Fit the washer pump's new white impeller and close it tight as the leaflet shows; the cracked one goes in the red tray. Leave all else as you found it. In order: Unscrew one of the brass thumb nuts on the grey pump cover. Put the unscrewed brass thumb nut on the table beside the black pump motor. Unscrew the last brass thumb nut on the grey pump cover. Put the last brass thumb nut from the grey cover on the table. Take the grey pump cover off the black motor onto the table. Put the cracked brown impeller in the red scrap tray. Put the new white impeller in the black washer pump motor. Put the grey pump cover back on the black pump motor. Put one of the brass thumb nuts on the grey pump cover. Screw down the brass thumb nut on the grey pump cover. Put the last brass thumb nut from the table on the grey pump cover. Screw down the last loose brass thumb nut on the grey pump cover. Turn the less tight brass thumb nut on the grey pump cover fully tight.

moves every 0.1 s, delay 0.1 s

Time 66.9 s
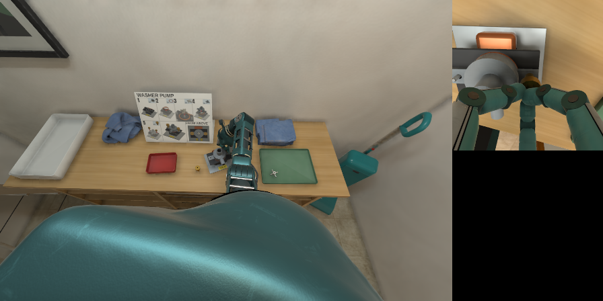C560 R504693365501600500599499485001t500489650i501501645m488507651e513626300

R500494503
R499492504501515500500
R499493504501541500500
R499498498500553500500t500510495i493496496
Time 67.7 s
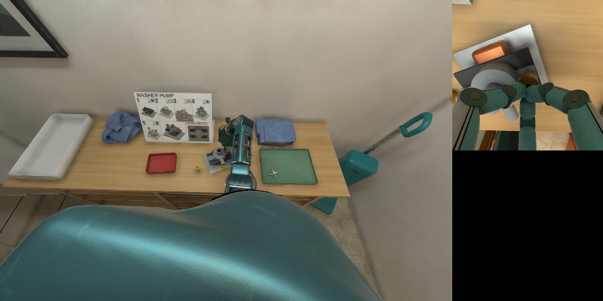C560 R504691364500600499582499442004t500488651i507504650m490506651e511634289

R499500501501553499500i503502502
R499504500501538499500
R499511499
R500511499500489500500
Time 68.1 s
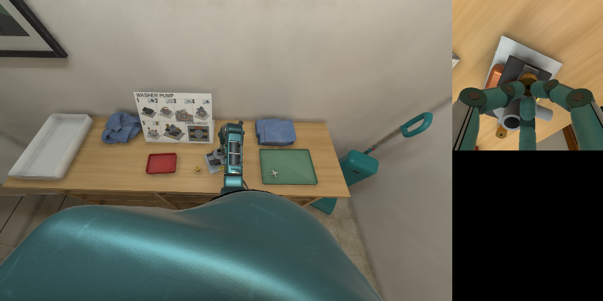C560 R504692364500600499523499403010t500487652i511507652m489507652e507638281

R500508499500465500500
R500508499499450500500
R500508500498444500500i502501502
R499508500498442500500i503502502
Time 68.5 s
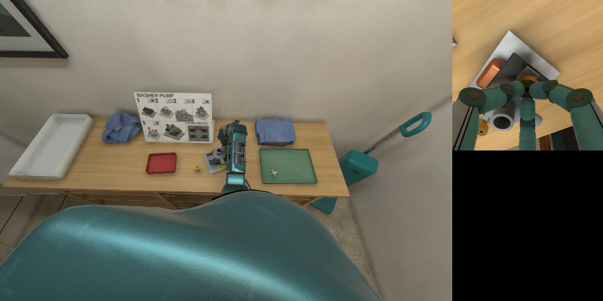C560 R504693365501600501558500419009t500486652i510506651m488507652e509636285

R499508500499442501500i503502503
R499508499499442501500t500500501
R499508500498442501500i505503504m501499501
R499504499498454501500
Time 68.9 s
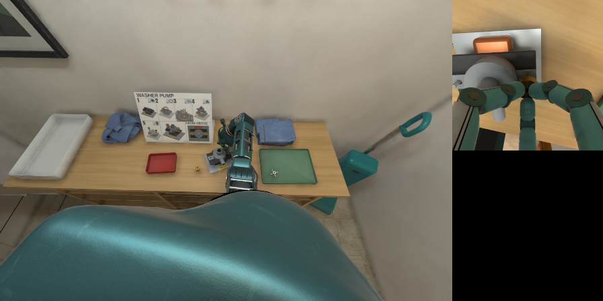C560 R504693365501600501599499488009t500487652i509505651m487507652e513628298

R498498499498476501500i506503504
R498495500499505501500i506504504m502499500
R499495500500533500500m501500499
R500497498500550500500
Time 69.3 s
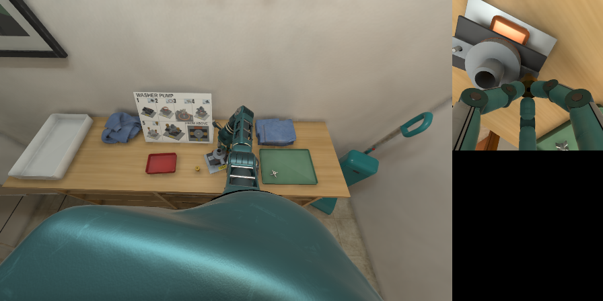C560 R504692364501600500596499527011t500487653i511507653m487507654e513622303

R499499497500556501500i498499498
R499500499501557501500i497498497
R499501500501556500500
R499500500500555500500
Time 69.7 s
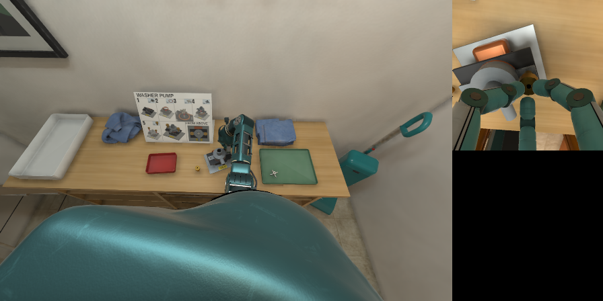C560 R504691364500600499590499456011t500487653i514508654m489506652e512633290

R499500500500555500500
R499503500501545500500
R499509500501523499500
R500511500500497499500
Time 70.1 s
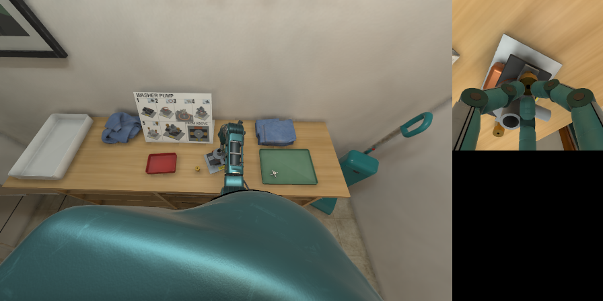C560 R504691364500600500525500403010t500487653i512507652m489506652e507638281

R500509499499471500500
R501508499499454500500
R500508499498445500500i501501502
R500508500498442500500
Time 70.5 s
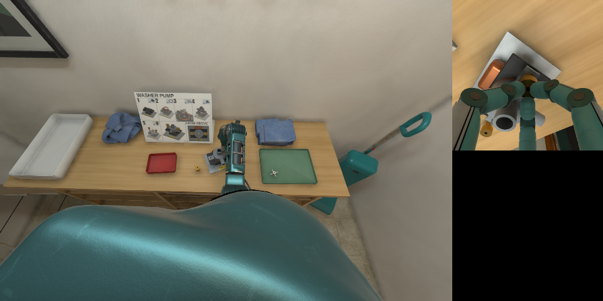C560 R504693365501600501553500415009t500487653i511506651m488507652e509637285

R500508499499442501500t500499500
R500508499499442501500i502501503
R500508500498442501500i503502503
R499508500498449501500
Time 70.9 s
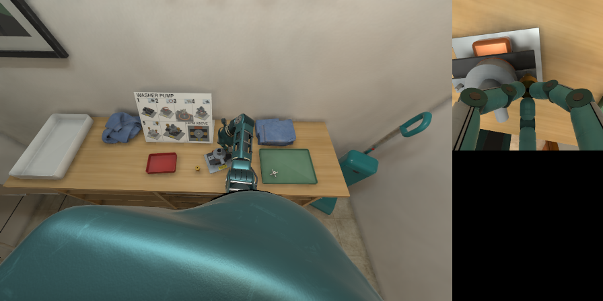C560 R504693365501600501598499482009t500487652i510506651m488507652e513629297

R498508499498470501500t500499500
R498508499498488501500i505503503
Ri506503504m502499500
R498508498499499501500t500499501
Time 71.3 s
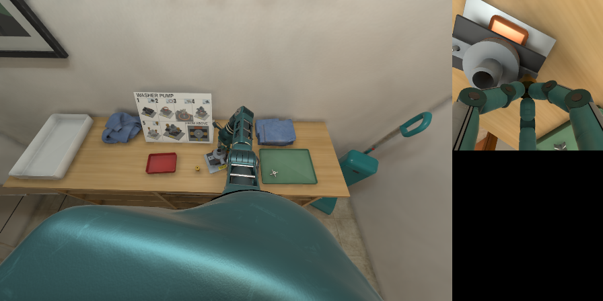C560 R504693365501600501596499529009t500487652i509505651m487507652e513619307

Ri507504504
Ri508504505m503499500
R498506499
R498500499i509505505
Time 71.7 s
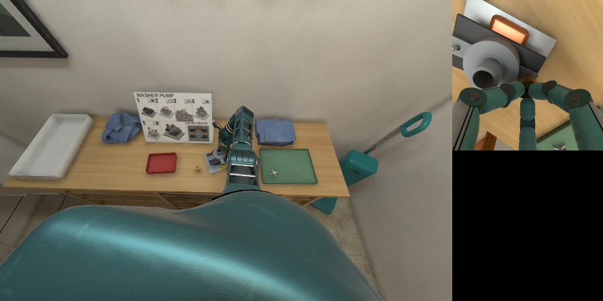C560 R505693365501600501596499529009t500487652i509505651m487507653e514619307

R498495499499506501500m503498499
R498496500500527501500i509505504
R500498500500547500500i503502501m500500499
R500499498500555500500t500501500i497498498m499501500
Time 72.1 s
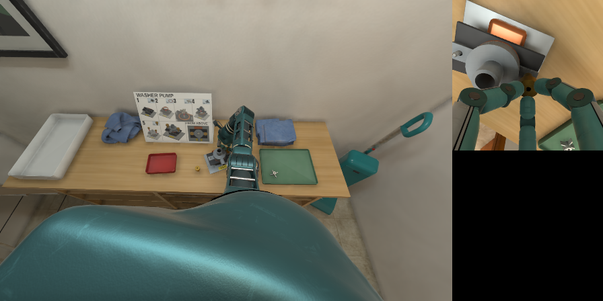C560 R504691364501600500599499513013t500486653i517510656m490506652e514624301

R499499498501557500500i495497497
R499500498501557500500i495497497
R499500500501556500500
R499501500501555500500
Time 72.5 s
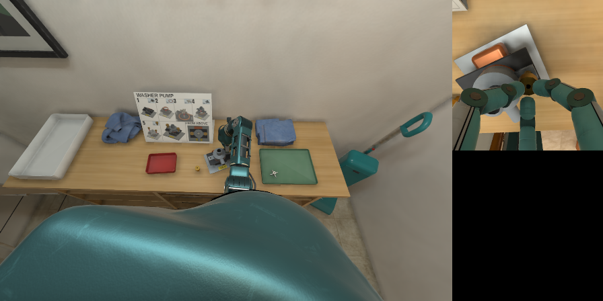C560 R504691364501600499583499444011t500487653i514508654m489506652e511634288

R499502500501549500500
R499507500501529500500
R500512500500505500500
R500510499499477500500
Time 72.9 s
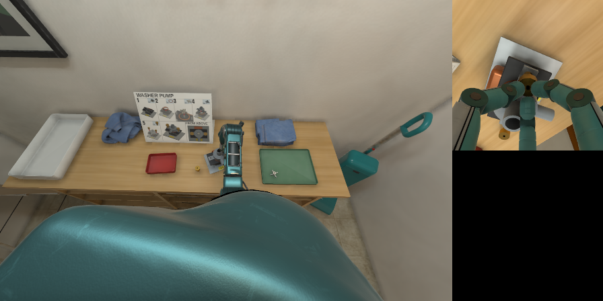C560 R504692364500600500521500402010t500487653i512507653m489506652e507638281

R501509499499456500500
R500509499499446500500m499501501
R500509500499443500500m498501501
R500509500499442500500
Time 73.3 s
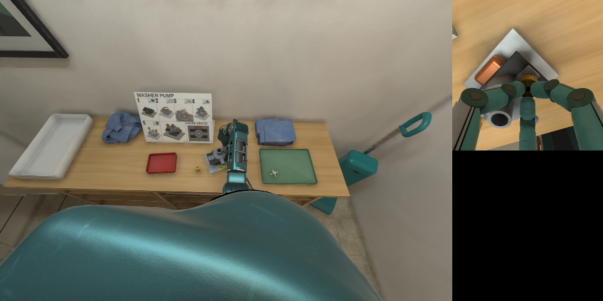C560 R504692365501600500558500419009t500487653i511507652m489506652e510636286

R500509500499442501500t500499500m498501502
R500509501498441501500i501500502
R499507501498445501500t500499500
R498501500498465501500m497501503
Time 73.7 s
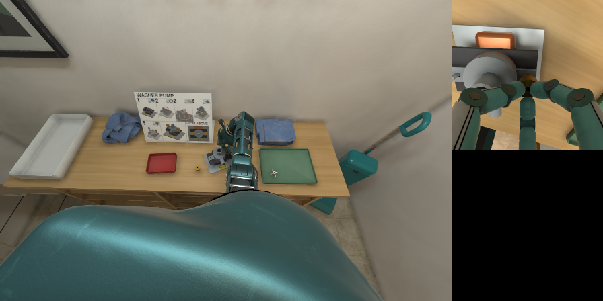C560 R505693365502600501600498499009t500487652i511506651m489506651e513626301

R498496500499490501500i502501502
R498495500500520501500i503502502
R499497498500543501500i501501500
R500498496500554501500i500500499m501500499
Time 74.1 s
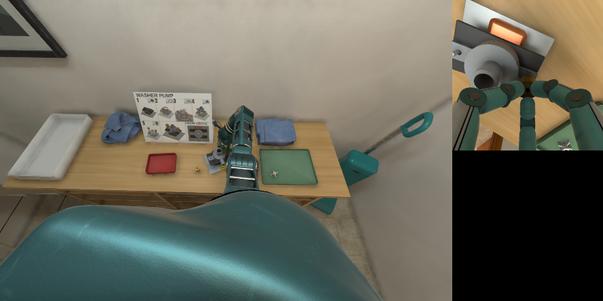C560 R504691364501600500599499516012t500486653i512507653m487507654e513623301

R500499498500556500500
R499500500501557500500
R499501501501556500500
R499501500500555500500
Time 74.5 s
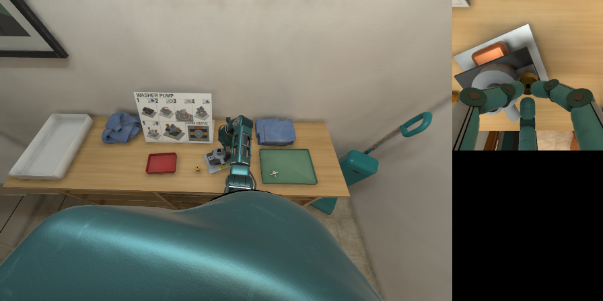C560 R504691364501600499585499448011t500486653i512507653m488507653e511634289

R499501500501552500500
R499506499501534500500
R500511499501511500500
R500510499500483499500
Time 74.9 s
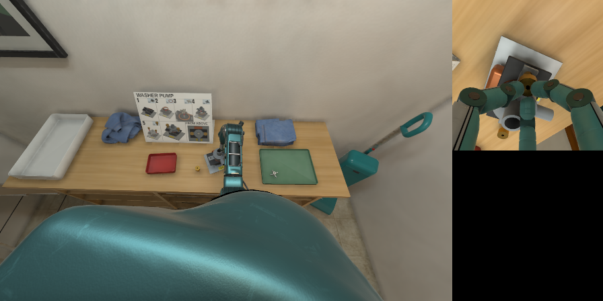C560 R504692364500600500522500402011t500486653i512507652m488507653e507638281

R500509499499460500500
R500508500498447500500t500501500
R499508500498442500500i502501502
R499508500499442501500m501500499
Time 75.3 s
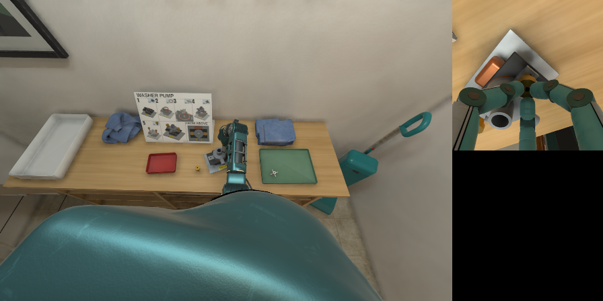C560 R504693365501600501554500416010t500486653i511506651m488507653e510636286

R499508500499442501500
R499508500498442501500
R499508500498443501500i503502503
R498502499498460501500i504502503m502499500
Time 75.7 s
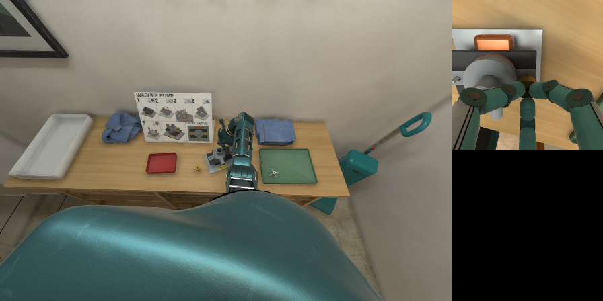C560 R504693365501600501600499494009t500487652i510506651m488507652e513626300

R498496499
R498495499499514501500i505503503
R499496500500540501500
R499498497500553500500i499500500
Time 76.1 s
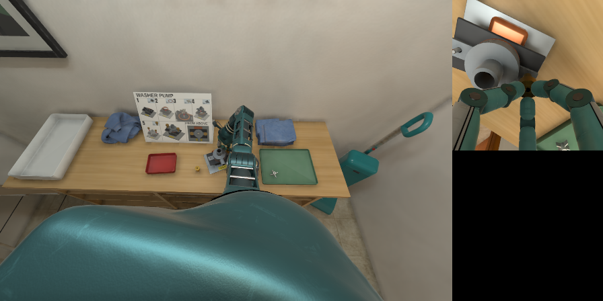C560 R504691364501600500598499519011t500487653i513507654m489507653e513622302

R499498497500556500500i498499499m499500500
R499500499501557500500i498499498
R499501501501556500500
R499501500501556500500
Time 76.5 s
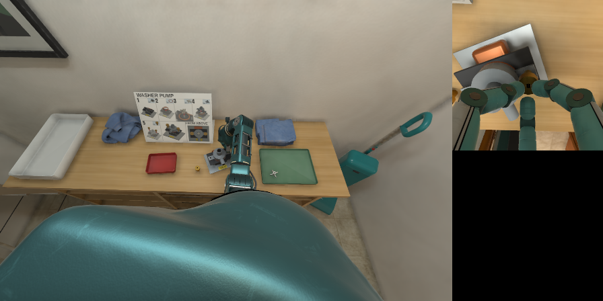C560 R504691364501600499587499451011t500487653i513507654m489506652e511634289

R499500500501554500500
R500504500501538500500
R500511500
R500512499499488500500
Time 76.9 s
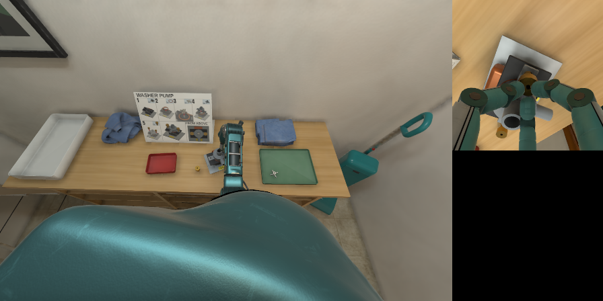C560 R504691364500600500527500404011t500487653i512507652m488507652e507638281

R500508499499463500500i500500501
R500508499499449500500
R500508499499443500500i501500502
R499508499499442500500
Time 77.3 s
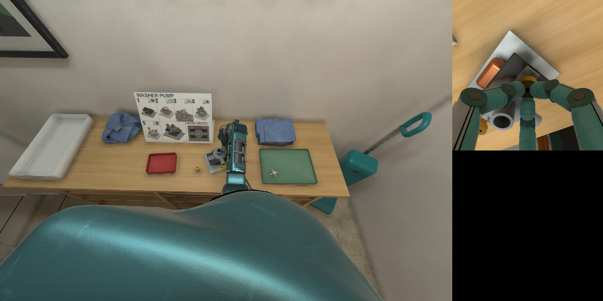C560 R504692365501600501559500420010t500487652i511506651m488507652e509636285

R499508500498442501500
R499508500498442501500i502501503
R499508500498441501500t500499500
R498508499498456501500m501499500
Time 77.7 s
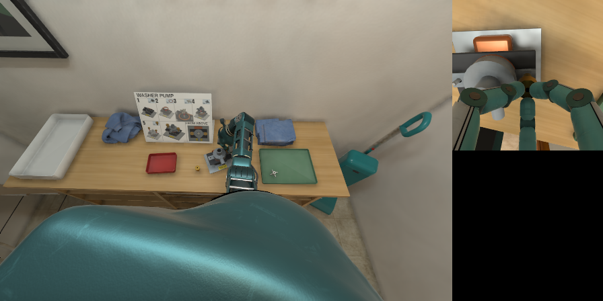C560 R504692365501600501599499490010t500487652i510506651m488507653e513627299

R497508499498479501500i504502503
R497508498
R497508498499498501500i505503503
Ri506503504
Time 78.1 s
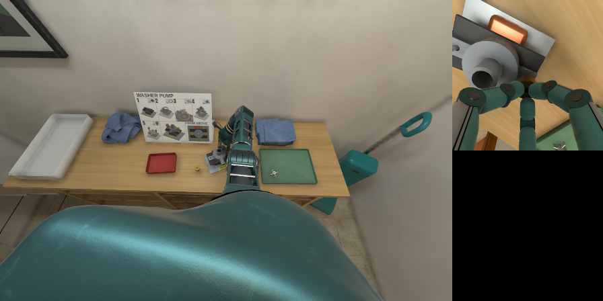C560 R505692365501600501596499528009t500486652i509505651m487507653e513620306

Rm502499499
R497504498i507504504
R497497498t500501500m503498499
R497495499499514501500i508504504
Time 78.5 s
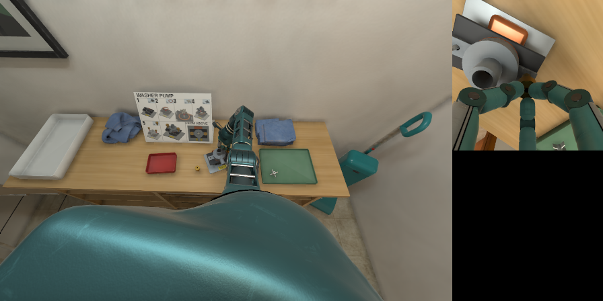C560 R505692365501600501596499529010t500486652i509505652m488507653e513620306

R499497500500536501500m501500500
R500499498500551501500i498499498m499501500
R500499498500556500500i496498497
R500499499500557500500
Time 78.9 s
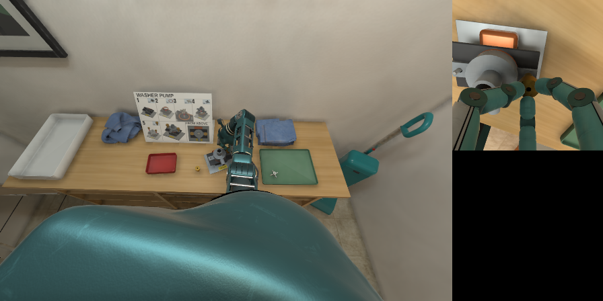C560 R504691364501600500599499485012t500487652i516509655m490506652e513628296

R499500499501557500500i498499499
R499500500501556500500
R499500500501554500500
R499504500501542500500
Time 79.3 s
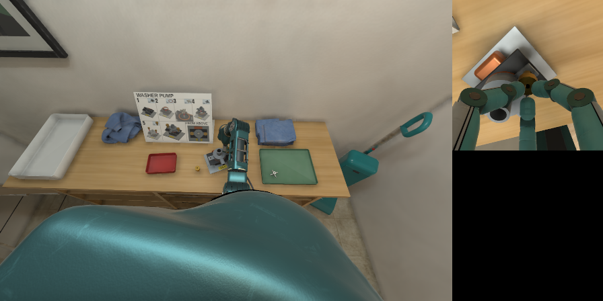C560 R504691364500600499555499416010t500487652i512507653m489507652e509636284

R499511500500521500500
R500512500500494500500
R501509499499467499500t500499501
R501509499498450499500i500500501
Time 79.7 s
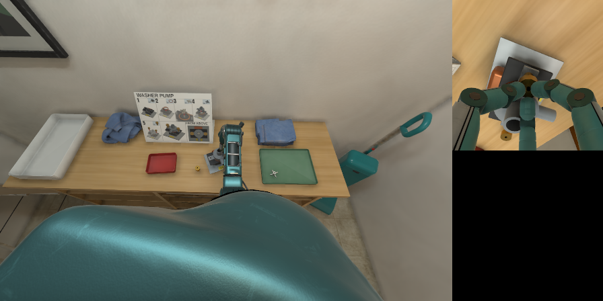C560 R504692365500600501525501403010t500488652i512507652m489507652e507638282

R500509499498444500500t500498501
R500509499498442501500m501500500
R500509498498441501500
R500509499499442501500t500496502
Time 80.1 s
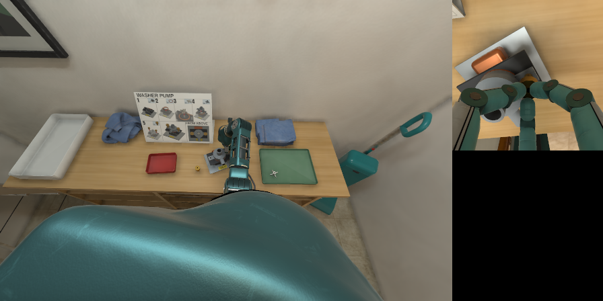C560 R504692365501600501585499447009t500489651i511506652m487507653e512633290

R500509499498442500500i502501502m502499500
R499505499498452500500
R499498499498474501500i503502503
R499495499499502501500m503498500
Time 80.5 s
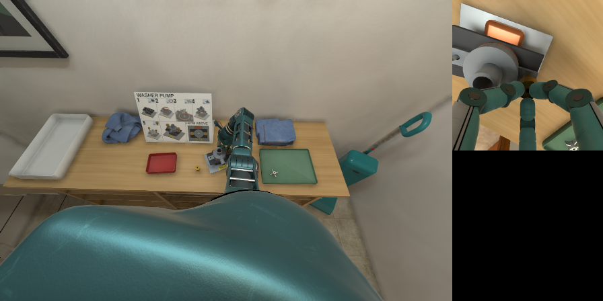C560 R504692365501600501597498522010t500486653i510506651m487507653e514621305

R499495500500530501500t500501500i504502502m503498499
R499497499500549501500i501500500m502499499
R500499497500555501500i499500499
R500500498500557500500m499501500
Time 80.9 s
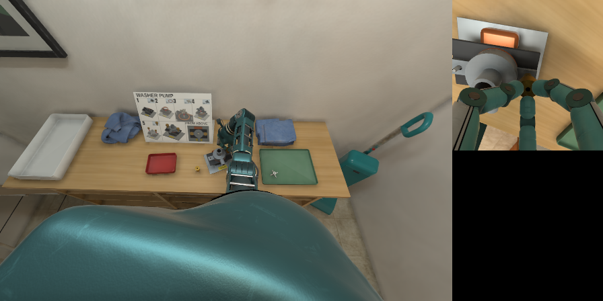C560 R504691364501600500600499499011t500485653i513508654m490506653e513627296

R499500500500557500500
R499500501501556500500
R499501500501555500500
R499503499501546500500
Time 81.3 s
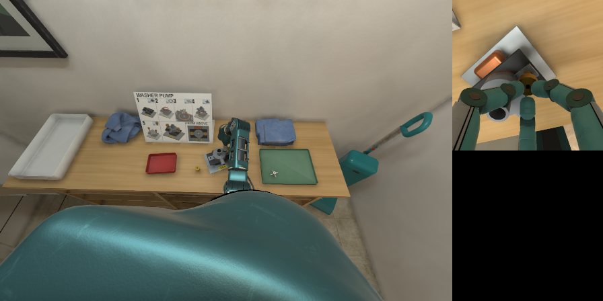C560 R504691364500600499558499419011t500486653i512507653m489506653e510636284

R499508499500525500500
R500511500500499499500
R500510500499472499500
R500509500499453500500
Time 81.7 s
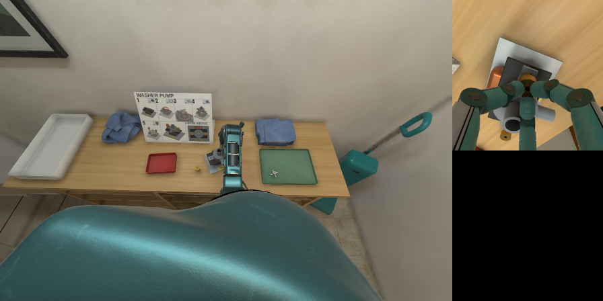C560 R504692365500600500524500403010t500486653i511506652m489507653e507638282

R499509500499445501500t500501499
R499509500499442501500
R499509500498442501500
R498508500498442501500i502501502
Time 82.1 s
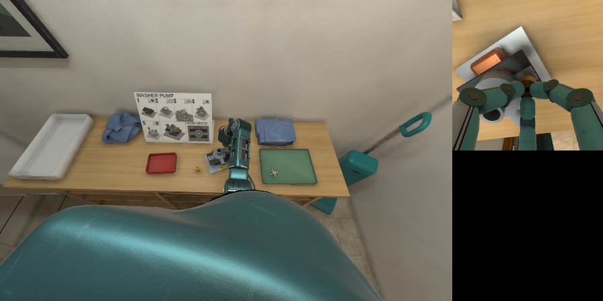C560 R504692365501600501583499444010t500486652i511506651m488507653e511634290

R498508500498441501500
R498506500498448501500
R497500499499469501500t500501500i503502503
R497495499499496502500
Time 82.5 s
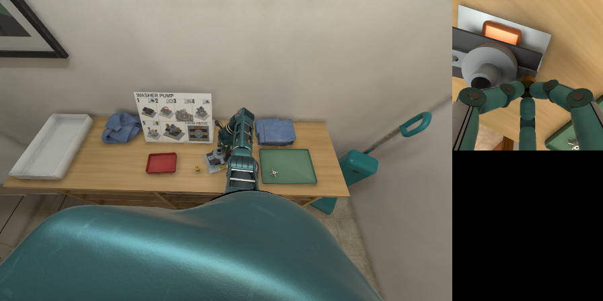C560 R505692365502600501598498520010t500486652i510506651m488507653e513621305

R498495499499526501500
R499497499500546500500i501501501m502499499
R499499497500555501500t500499500i499499499m501500499
R500499498501556501500
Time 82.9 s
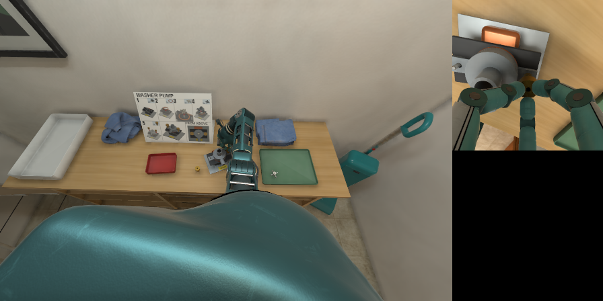C560 R504691364501600500600499503011t500487652i513508654m488507653e513627297

R500500499500557500500
R499501500500556500500
R499501501501555500500
R499501500501549500500
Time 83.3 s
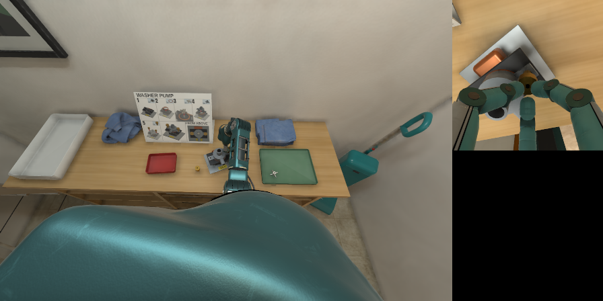C560 R504691364500600499562499421010t500486652i512507653m489506652e510636285

R499507500501530500500
R500512500500505499500
R500510499499477499500
R500509499499456500500m499500501
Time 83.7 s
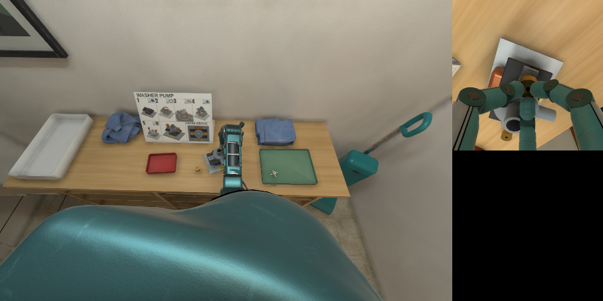C560 R504692365500600500522500402010t500486652i511506652m489506652e507638282

R500509499499446500500
R500508500499443501500
R500508500498442501500i502501502m498501502
R499508500499441501500
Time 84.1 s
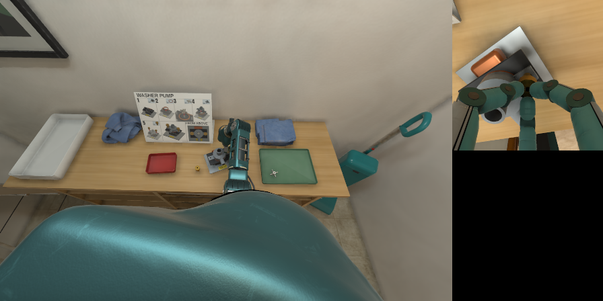C560 R504692365501600501580499440009t500486652i510506651m490506651e511634289

R499509500499441501500m497502502
R498508500498445501500i503502503m497502503
R497508500498465501500
R497508499498486502500i504502503
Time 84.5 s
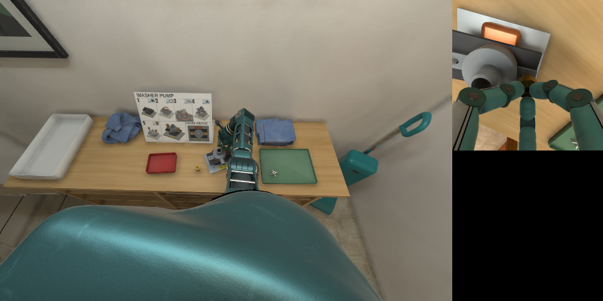C560 R505692365502600501598498518008t500486652i510506651m490506651e513622304

Ri505503503m496502503
hold
R497508499
R497502499i506503503
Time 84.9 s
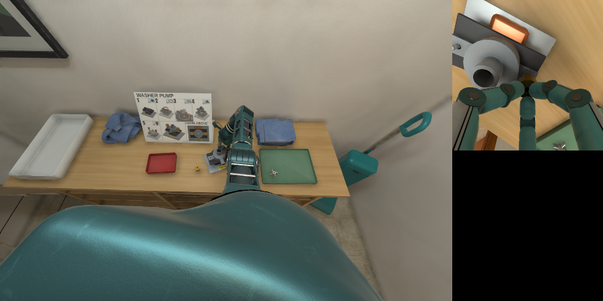C560 R505692365501600500596499529008t500486652i510506652m489506652e513619307

R497496499500503501500i506504503m495503503
R498496499500522501500m496503503
R500497499500544500500i502501501m498501501
R500498498500554500500i498499499m502499499
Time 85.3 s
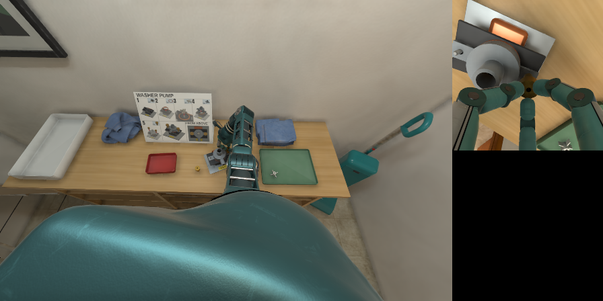C560 R504691364501600500599499516015t500486652i515509654m486508654e514623301

R500499498501556501500i497498498m503498498
R499500499501557500500i497498498
R499501500500557500500
R499501500500555500500
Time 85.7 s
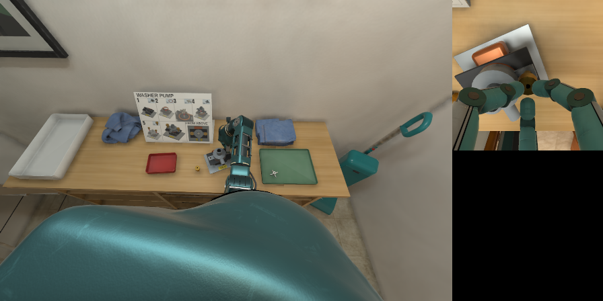C560 R504691364500600500585499448013t500486652i513508653m487507654e511634288

R499501500501551500500
R499506500501534500500
R499511500501511500500
R500510499500482499500
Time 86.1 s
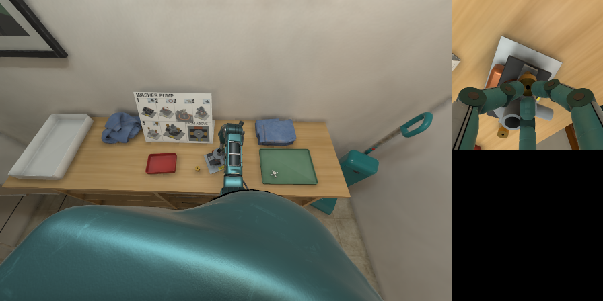C560 R504691364500600500522500402011t500486652i512507653m488507653e507638281

R499509499499459500500
R499508500498447500500t500501500
R499508500498443500500i501501502
R499508500499442501500
